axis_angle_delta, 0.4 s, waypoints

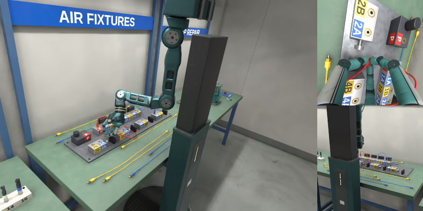R 304 214 65, 31 32 -90, 93 -30 22, 9, tips 0 -13 151, 8 5 150, -13 8 152. Base. Camera -463 875 730, 50 -76 -41, -80 -59 12

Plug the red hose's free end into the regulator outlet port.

position: -0.3 -0.2 -0.6; rotation: 0.72 -0.02 0.70 0.4; gripper: 0.7; thumb: 0.0 0.1 -0.1; index: 0.0 0.0 0.0; middle: 0.3 -0.2 -0.1
base: 0.1 0.0 0.0
